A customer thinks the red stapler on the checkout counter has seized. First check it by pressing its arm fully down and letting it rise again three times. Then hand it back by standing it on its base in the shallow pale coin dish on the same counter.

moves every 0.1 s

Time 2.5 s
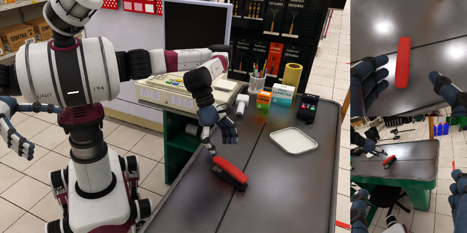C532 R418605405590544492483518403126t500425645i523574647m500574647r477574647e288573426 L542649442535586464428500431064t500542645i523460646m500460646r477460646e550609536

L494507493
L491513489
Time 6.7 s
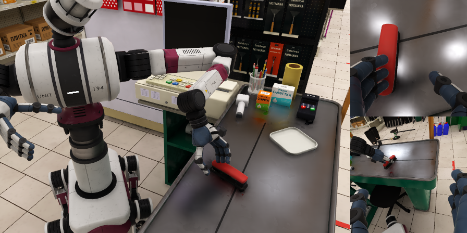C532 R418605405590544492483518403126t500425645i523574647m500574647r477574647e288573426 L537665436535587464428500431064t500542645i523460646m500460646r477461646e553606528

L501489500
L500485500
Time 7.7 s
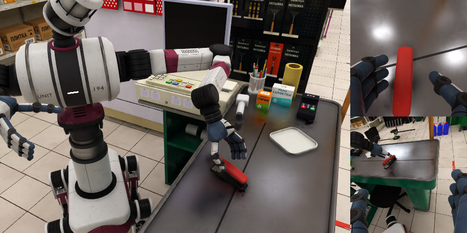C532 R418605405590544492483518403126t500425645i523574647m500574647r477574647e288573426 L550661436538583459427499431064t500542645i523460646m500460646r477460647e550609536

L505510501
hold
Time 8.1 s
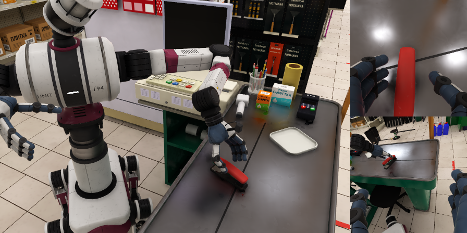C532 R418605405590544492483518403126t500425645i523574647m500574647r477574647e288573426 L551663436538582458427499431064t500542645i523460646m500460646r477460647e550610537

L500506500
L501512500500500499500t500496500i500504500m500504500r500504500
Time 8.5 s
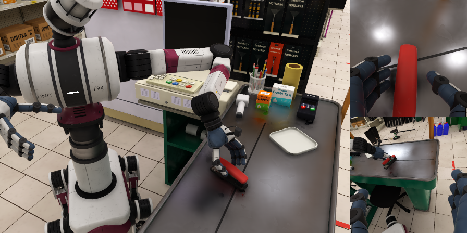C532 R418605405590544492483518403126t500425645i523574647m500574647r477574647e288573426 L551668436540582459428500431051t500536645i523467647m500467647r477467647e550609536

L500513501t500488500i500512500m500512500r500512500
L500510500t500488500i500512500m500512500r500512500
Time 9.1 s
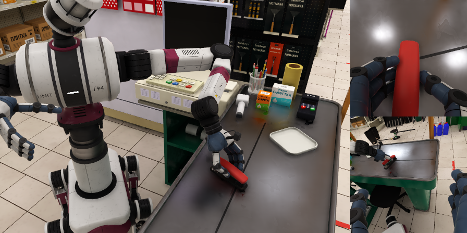C532 R418605405590544492483518403126t500425645i523574647m500574647r477574647e288573426 L551672436540582459428500431031t500523644i523478645m500474647r477478645e550609535

L500499500i500507498m500511497r500507498
L500491500t500484494i500509498m500515496r500508498
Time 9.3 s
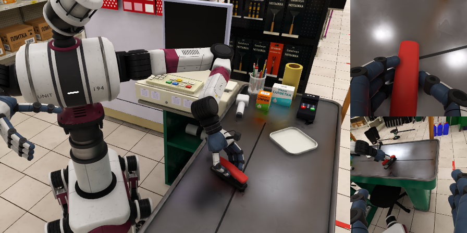C532 R418605405590544492483518403126t500425645i523574647m500574647r477574647e288573426 L551671436539582459428500431030t500522643i523478645m500474646r477481645e550609535

L502482501i500510498m500516496r500507499
L507473505500499500500t500484495m500516496
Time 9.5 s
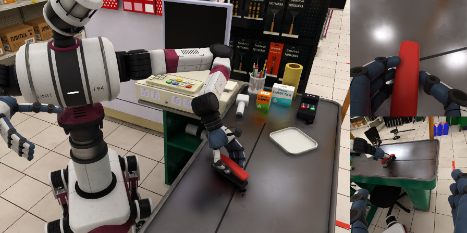C532 R418605405590544492483518403126t500425645i523574647m500574647r477574647e288573426 L552667437539582459428500430030t500522643i523479645m500475647r477482645e550610536

L512468510500498500500
L522468516500495500500e492505518
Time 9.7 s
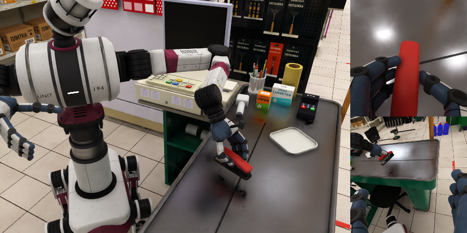C532 R418605405590544492483518403126t500425645i523574647m500574647r477574647e288573426 L555660439540582460430500429030t500522644i523480646m500475647r477482645e549611540

L532471523501493500500e490506521
L539478528501493499500e488508522
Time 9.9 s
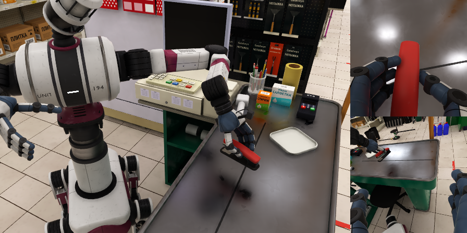C532 R418605405590544492483518403126t500425645i523574647m500574647r477574647e288573426 L563654444542582462433500425030t500522644i523480646m500475647r477482645e547612544

L542484531500493499500e486510523
L544490532500492500500
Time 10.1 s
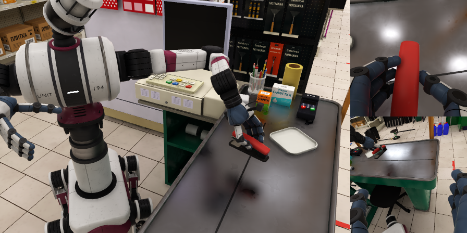C532 R418605405590544492483518403126t500425645i523574647m500574647r477574647e288573426 L572651451544582464437500422030t500522644i523480646m500475647r477482645e544614549

L544493532500492500500
L544497532500492499500
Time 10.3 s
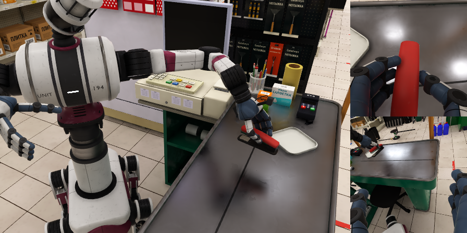C532 R418605405590544492483518403126t500425645i523574647m500574647r477574647e288573426 L582650458546582467442500419030t500522644i523480646m500475647r477482645e541616553

L544499532500492499500
L544501533500492499500
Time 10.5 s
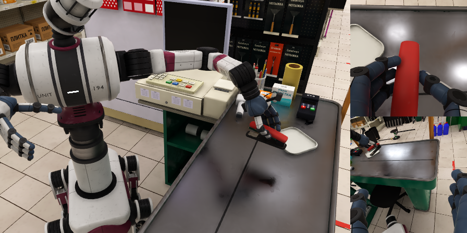C532 R418605405590544492483518403126t500425645i523574647m500574647r477574647e288573426 L591650464548582469446500416030t500522644i523480646m500475647r477482645e539618556

L544502533500492499500
L543505532501492499500
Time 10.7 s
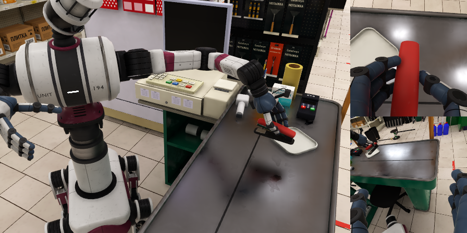C532 R418605405590544492483518403126t500425645i523574647m500574647r477574647e288573426 L601651471550582472451500413030t500522644i523480646m500475647r477482645e538618557

L542507530501492499500
L538508527500493500500
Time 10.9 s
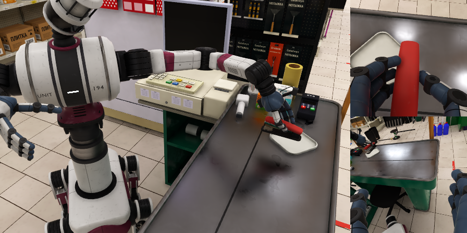C532 R418605405590544492483518403126t500425645i523574647m500574647r477574647e288573426 L610653477551582475456500410030t500522644i523480646m500475647r477482645e538618558

L533509524500494500500
L527510520500495499500
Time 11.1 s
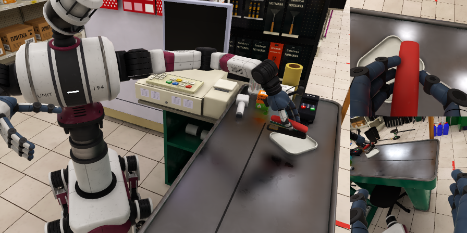C532 R418605405590544492483518403126t500425645i523574647m500574647r477574647e288573426 L617655482552583477460500408030t500522644i523480646m500475647r477482645e538618557

L523510516500496499500
L518509512500497499500
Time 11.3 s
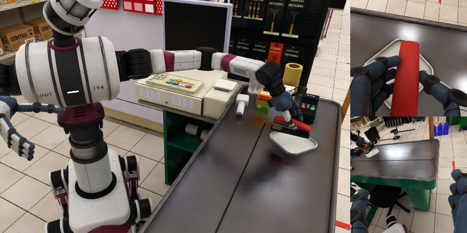C532 R418605405590544492483518403126t500425645i523574647m500574647r477574647e288573426 L622657485552582478462500407030t500522644i523480646m500475647r477482645e538618557

L513507509
L506504505
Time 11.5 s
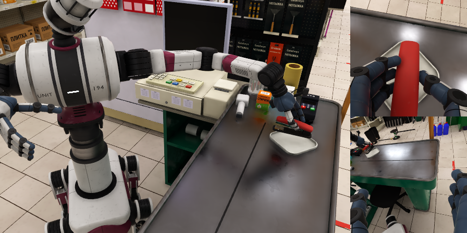C532 R418605405590544492483518403126t500425645i523574647m500574647r477574647e288573426 L624659487553582479463500407030t500522644i523480646m500475647r477482645e538618557

hold
hold
hold
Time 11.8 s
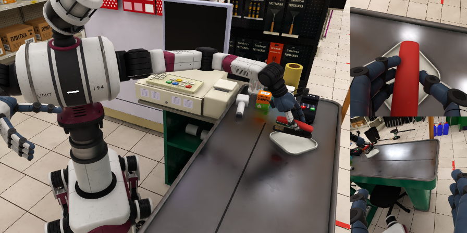C532 R418605405590544492483518403126t500425645i523574647m500574647r477574647e288573426 L624659487553582479463500407030t500522644i523480646m500475647r477482645e538618557

L505504500500499500500r500506497
L509510500500498499500
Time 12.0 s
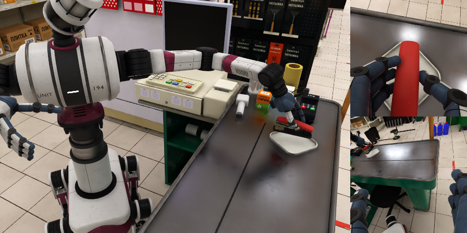C532 R418605405590544492483518403126t500425645i523574647m500574647r477574647e288573426 L625660487553582479463500407030t500522644i523480646m500475647r477482645e539618556

L509516500
L506519501500498499500
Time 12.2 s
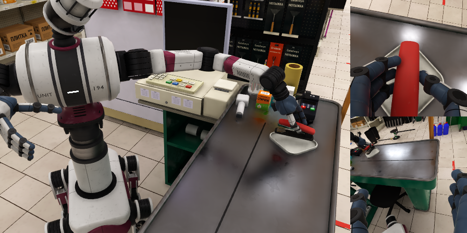C532 R418605405590544492483518403126t500425645i523574647m500574647r477574647e288573426 L627663487554582480464500407030t500522644i523480646m500475647r477482644e539618555

L502518501
L500515500
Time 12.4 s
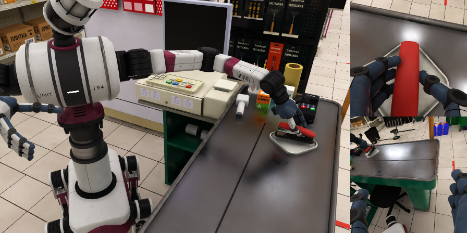C532 R418605405590544492483518403126t500425645i523574647m500574647r477574647e288573426 L628667487555581481466501406030t500522644i523480646m500475647r477482644e540618555

L500511500
L500508500
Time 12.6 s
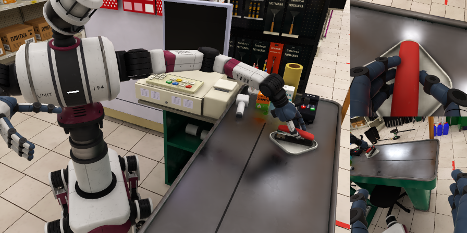C532 R418605405590544492483518403126t500425645i523574647m500574647r477574647e288573426 L628670487555581481466501406030t500522644i523480646m500475647r477482644e540618555

hold
L499501500
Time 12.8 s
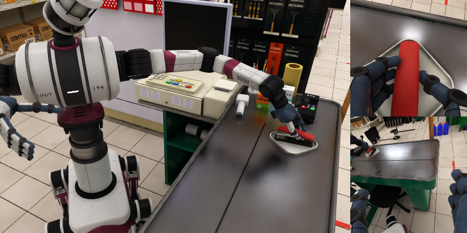C532 R418605405590544492483518403126t500425645i523574647m500574647r477574647e288573426 L628671487555581480466501406030t500522644i523479646m500475647r477482644e540618555

hold
hold
L500500500500500500500
hold
hold
Lt500484495
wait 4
Lt500489497i500506499m500511497r500505499
Lt500497499i500502499m500503499r500501499
Lt500501500i500499500m500499500r500499500
Lt500502500i500497500m500498500r500498500
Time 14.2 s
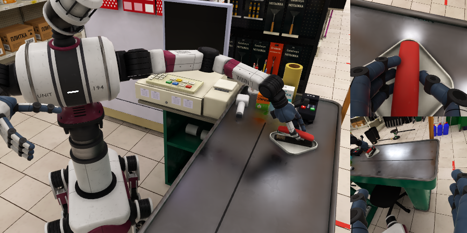C532 R418605405590544492483518403126t500425645i523574647m500574647r477574647e288573426 L628671487555581480466501406032t500524644i523479646m500474647r477481645e540618555

Lt500503500i500496500m500497500r500497500
Lt500504500i500495500m500496500r500495500
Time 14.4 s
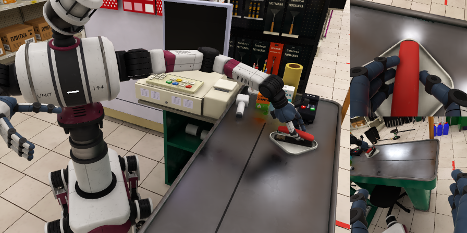C532 R418605405590544492483518403126t500425645i523574647m500574647r477574647e288573426 L628671487555581480466501406035t500525644i523477646m500472647r477480645e540618555

Lt500509500i500491500m500494499r500490501
Li500492501m500496500r500490502
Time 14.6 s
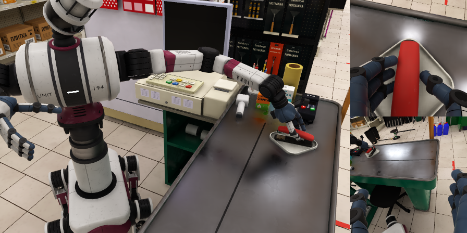C532 R418605405590544492483518403126t500425645i523574647m500574647r477574647e288573426 L628671487555581480466501406041t500528644i523473646m500470647r477476645e540618555

Lm500498500
Lr500496501
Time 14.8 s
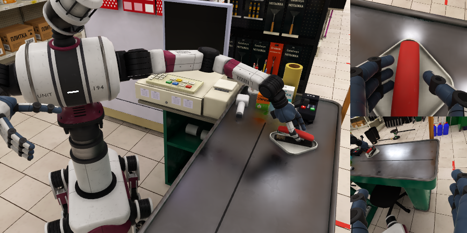C532 R418605405590544492483518403126t500425645i523574647m500574647r477574647e288573426 L628671487555581481466501406047t500533644i523469646m500468647r477470646e540618555

L500498500t500505500i500495500m500496500r500494500
L500492500t500513501i500487500m500488500r500486500
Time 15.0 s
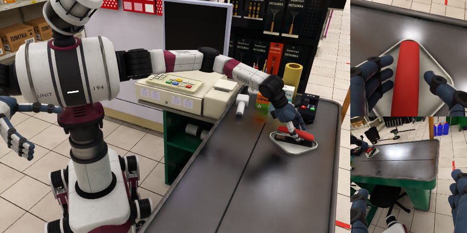C532 R418605405590544492483518403126t500425645i523574647m500574647r477574647e288573426 L628670487555581480466501406050t500534644i523467647m500467647r477468647e540618555

L499484500m500488500
L496473501t500509500
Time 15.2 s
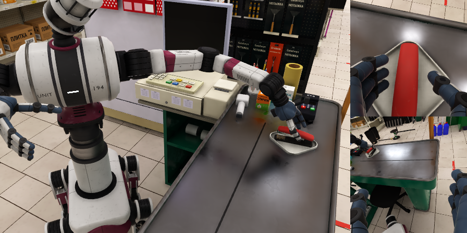C532 R418605405590544492483518403126t500425645i523574647m500574647r477574647e288573426 L628667487555581480466501406066t500542645i523458647m500459647r477458647e539618555

L493465502
L489460504
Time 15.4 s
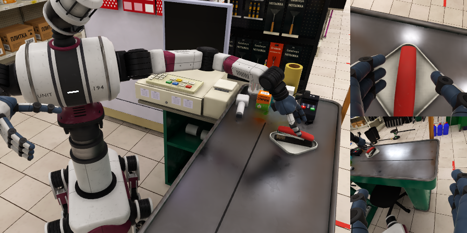C532 R418605405590544492483518403126t500425645i523574647m500574647r477574647e288573426 L626660488555581480466500406072t500545645i523456647m500456647r477456647e539618556

L486459505
L483463505
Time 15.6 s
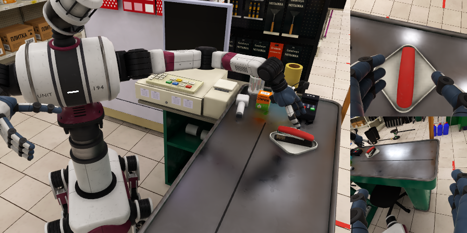C532 R418605405590544492483518403126t500425645i523574647m500574647r477574647e288573426 L623651489555581480466500406073t500546645i523456647m500455647r477455646e538617558

L483470506
L484477506
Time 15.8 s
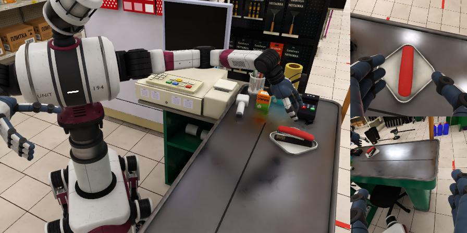C532 R418605405590544492483518403126t500425645i523574647m500574647r477574647e288573426 L619644490555581480466501406073t500546645i523455647m500455647r477455646e536617560

L487483504
L493491502
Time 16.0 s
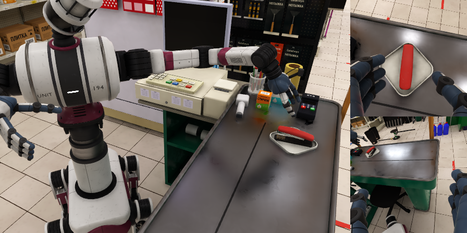C532 R418605405590544492483518403126t500425645i523574647m500574647r477574647e288573426 L616640491555581480466501406073t500546645i523455647m500455647r477455646e536618561

hold
hold
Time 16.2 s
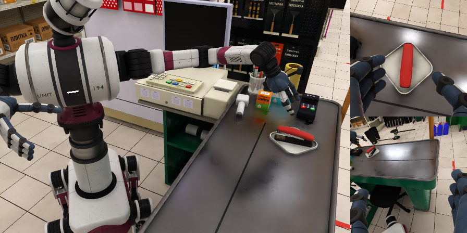C532 R418605405590544492483518403126t500425645i523574647m500574647r477574647e288573426 L616640491555581480466501406073t500546645i523455647m500455647r477455646e535618561

hold
hold
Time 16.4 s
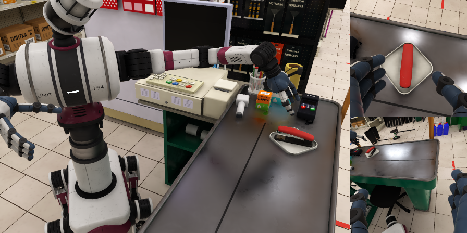C532 R418605405590544492483518403126t500425645i523574647m500574647r477574647e288573426 L616640491555581480466501406073t500546645i523455647m500455647r477455646e536617561

hold
L500500500
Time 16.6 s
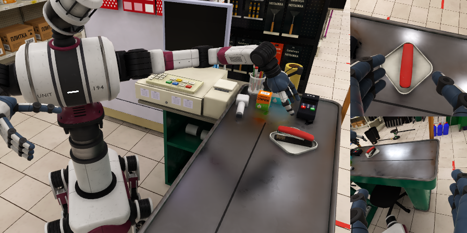C532 R418605405590544492483518403126t500425645i523574647m500574647r477574647e288573426 L616640491555581480466501406073t500546645i523455647m500455647r477455646e536617561

hold
hold
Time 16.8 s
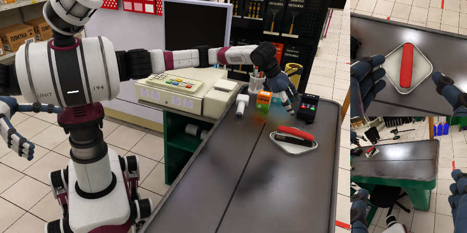C532 R418605405590544492483518403126t500425645i523574647m500574647r477574647e288573426 L616640491555581480466501406073t500546645i523455647m500455647r477455646e536617561

hold
